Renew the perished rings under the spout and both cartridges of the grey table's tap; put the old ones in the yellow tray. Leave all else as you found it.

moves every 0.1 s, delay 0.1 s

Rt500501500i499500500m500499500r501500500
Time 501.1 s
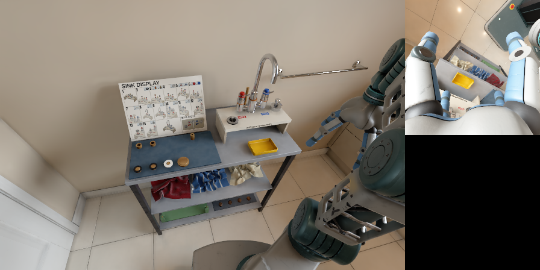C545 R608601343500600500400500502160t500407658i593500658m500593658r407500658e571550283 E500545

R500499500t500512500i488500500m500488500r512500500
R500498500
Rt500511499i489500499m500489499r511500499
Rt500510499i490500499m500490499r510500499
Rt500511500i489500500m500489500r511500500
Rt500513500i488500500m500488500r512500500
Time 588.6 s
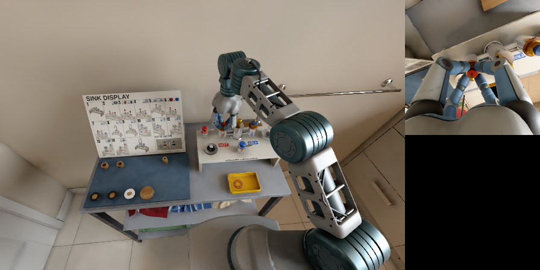C550 R522632377500600500547500412020t500480657i519500658m500519658r479500657e553575312 E495550

R500499500500479500500e504494502
R500499500500459500500i474500484m500474484e507483503
R500499500500449500500t500517491i472500483m500472483r527500484e506477502
R500499500500447500500t500519489i469500480m500469480r531500481
R500499500500447500500t500521487i466500476m500466476r534500478
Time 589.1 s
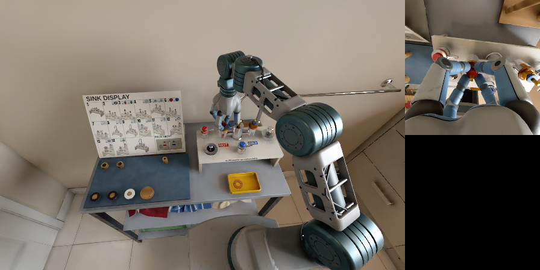C550 R522632377500600500583500444019t500481656i518500657m500519657r480500657e555570313 E495550

R500498500500447500500
R500498500500447500500
R500498499500447501500e502500501
R500498499500447501500
R500498499500447500500
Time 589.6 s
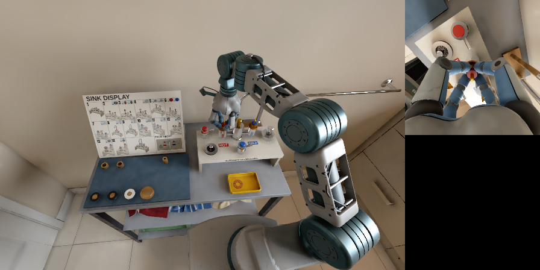C550 R522632377500600500593500537018t500481656i518500657m500519657r480500657e555567313 E495550

R500498500500447500500
R501498500500447500500
R501498500500447500500
R501498500500447500500e500500502
R501497500500447500500
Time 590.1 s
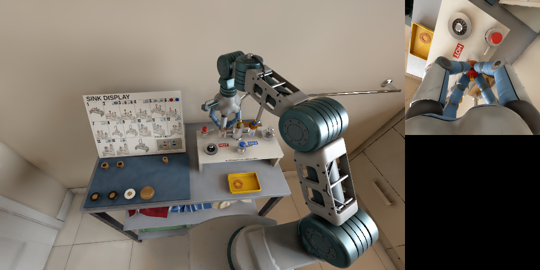C550 R522632377500600500513500599018t500481656i518500657m500518657r481500657e556566313 E495550

R501497500500447500500
R501497500500447500500
R501497500500447500500e500499501
R501497500500447500500
R501497501500447499500
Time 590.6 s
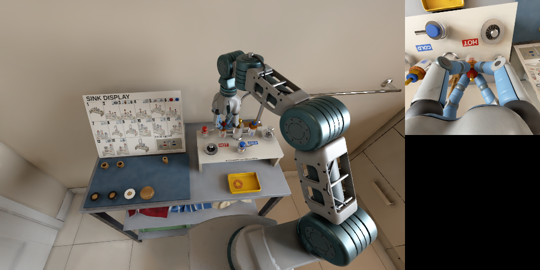C550 R522632377500600500425500566019t500481656i518500657m500519657r481500657e556565313 E495550

R501497501500447499500
R501497501500447500500e500500500
R501497501500447500500
R501497501501448500500
R501496501501448500500
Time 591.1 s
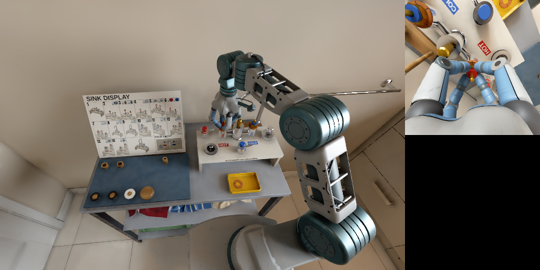C550 R522632377500600499403500475019t500481656i518500657m500519657r481500657e556565314 E495550

R500496501500447500500e500500499
R500498501500447500500e499503502
R500500501500450500500
R500500500501468500500
hold
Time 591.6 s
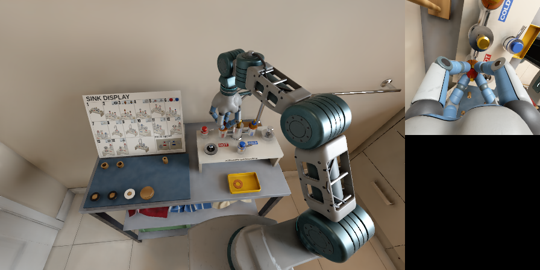C550 R522631377500600500461500408018t500481656i518500657m500519657r481500657e556564314 E495550

hold
R500500501
R500498501500500500500
R498490500t500520489
R494482499500501500500
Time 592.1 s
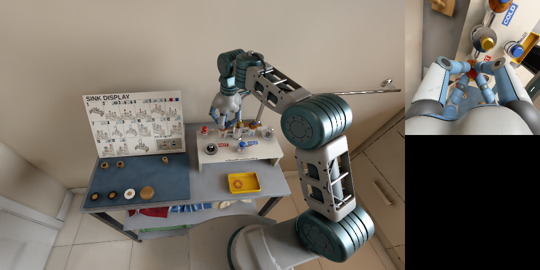C550 R522631377500600500465500407018t500481656i518500657m500519657r481500657e556564314 E495550

R482483496500506500500
R470490494500511500500
R462498493500515499500
R459502492500518499500
R458504492500520500500
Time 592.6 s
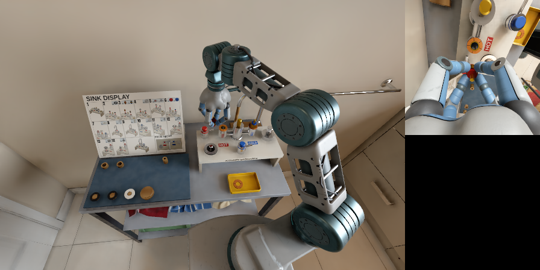C550 R509625375500600500449501414018t500481656i518500657m500519657r481500657e551563315 E495550

R459505492500520501500e480506510
R460507492500519500500
R460508492500519500500
R459510492500519500500
R461511492500519501500
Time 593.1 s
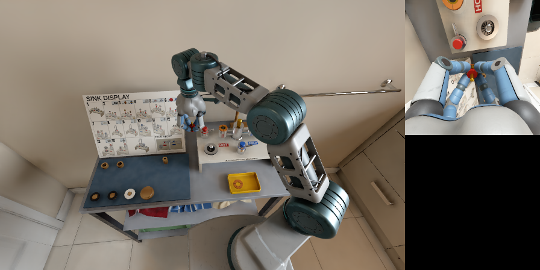C550 R487629371501600500422501438018t500481656i518500657m500519657r481500657e539566319 E495550

R461512493500520501500
R461513492500520500500
R461513492500519500500i465500475m499465475
R461513493500519501500
R462513493500520501500
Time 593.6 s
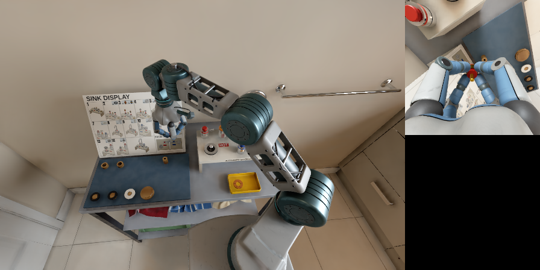C550 R468635367501600500406501466018t500481656i518500657m500519657r481500657e525573324 E495550

R462514493500520500500
R460514492500519500500
R460513492501519501500
R461512493501520501500
R462513493500520500500
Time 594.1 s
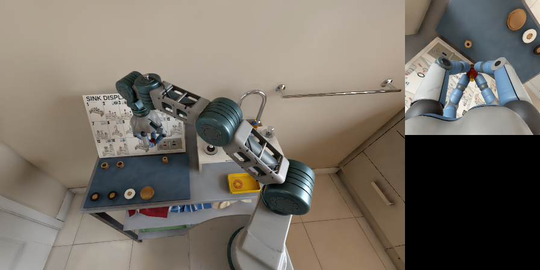C550 R447642364500600500400500501018t500481656i518500657m500518657r481500657e509579328 E495550

R461514493500519500500
R461513492500519501500
R461512492501520501500
R461513492501520501500
R461514492500519500500
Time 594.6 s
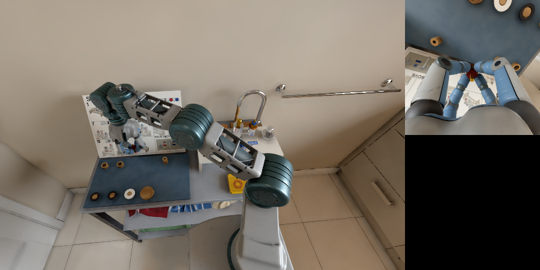C550 R424649360500600500409501540018t500481656i518500657m500518657r481500657e492586330 E495550

R462513493500519500500
R465512494500516501500
R470511494501512501500
R480511496501507501500
R489511497
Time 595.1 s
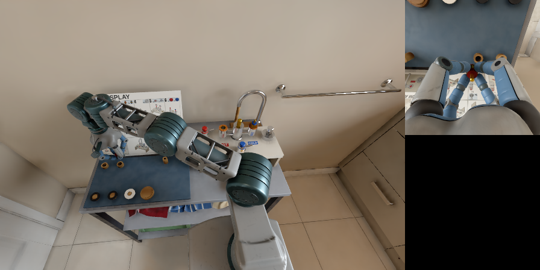C550 R408656357501600500423501564018t500481656i518500657m500518657r481500657e474593330 E495550

R496508500
hold
R500500500
hold
R501500500
R499507500
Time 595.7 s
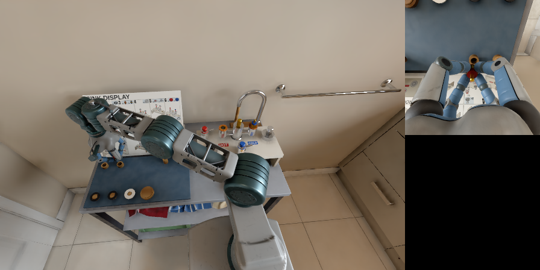C550 R404659356500600500424500565018t500481656i518500657m500518657r481500657e471595329 E495550

R498514500
R497517500
R498517500
R499515500t500519490i465499475m499465475r534499478
R500513500
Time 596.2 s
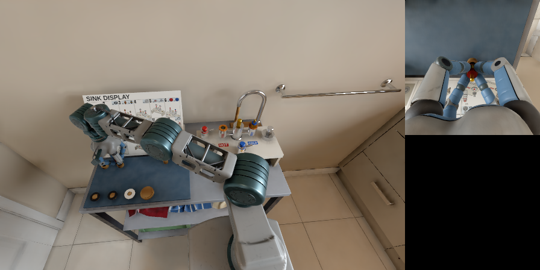C550 R403667356500600500424500565018t500481656i518500657m500518657r481500657e470598330 E495550

R500510500
R500509500
R500505500
hold
hold
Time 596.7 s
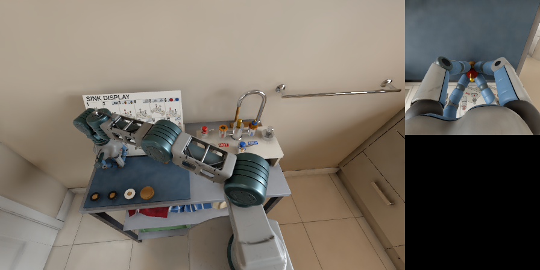C550 R403671356500600500424500565018t500481656i518500657m500518657r481500657e470600330 E495550

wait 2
R500501500
hold
Ri465499475m499465475r534499478
Ri465499475m499465475r534499478
Ri465499475m499465475r534499478
Ri465499475m499465475r534499478
Rt500510495i481499489m499481489r518499490
Rt500501500i501500500m500501500r499500500
Rt500498500i502500500m500502500r498500500
Rt500496500i504500500m500504500r496500500
Rt500492500i509500500m500508500r493500500
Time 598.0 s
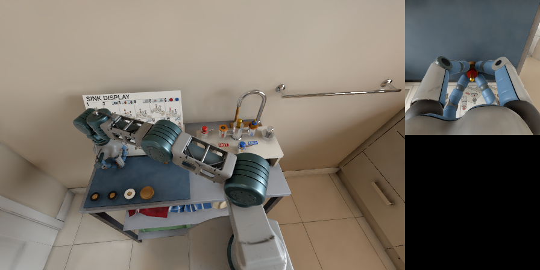C550 R403671356500600500424500565023t500479657i520500657m500521658r478500657e470600330 E495550

Rt500491500i510500499m500509499r492500500
Rt500495501i506500500m500506500r495500501
Rm500502500
hold
Rr501500500
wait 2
R501490500
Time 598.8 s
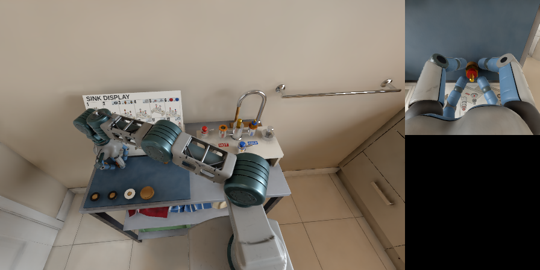C550 R403671356500600500424500565038t500471657i529500657m500529657r471500658e470600330 E495550

R501480499t500494500i506500500m500506500r494500500
R502471497t500491500i509500500m500509500r491500500e503490498
R504469493i508500500
R513478479t500496500
R521490464
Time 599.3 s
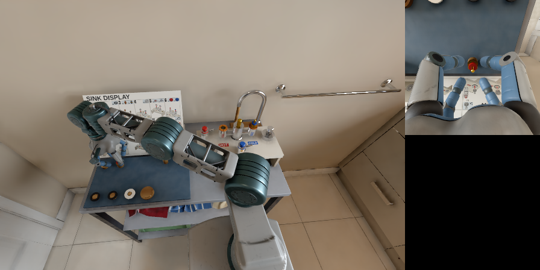C550 R404662356500600500424500565051t500465658i534500657m500534657r466500658e472595329 E495550

R527499456
R527503455e531489479
R526506458e528493479
R523506462
R519505468
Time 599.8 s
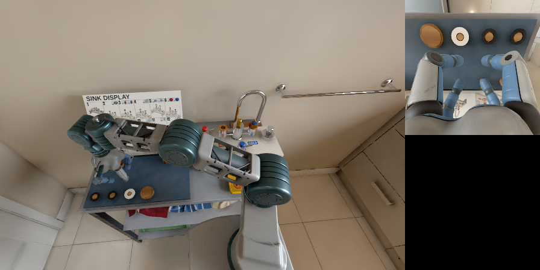C550 R416659334500600501424499565056t500463658i537500657m500537657r463500658e487588318 E495550

R516506473
R511508482
R506510490
R502508496
R501503499
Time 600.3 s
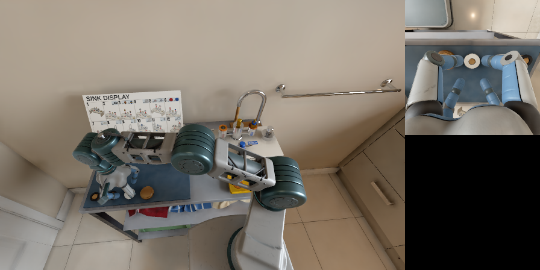C550 R423663322500600501424499565056t500463658i537500657m500537657r463500658e494585311 E495550

hold
hold
R500507501
R500515500
R501519500
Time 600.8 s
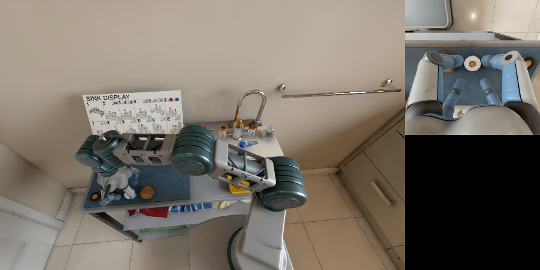C550 R423666321500600500424500565056t500463658i537500657m500537657r463500658e494586311 E495550

R500519500
R501516500
R500512500
R500507500
hold
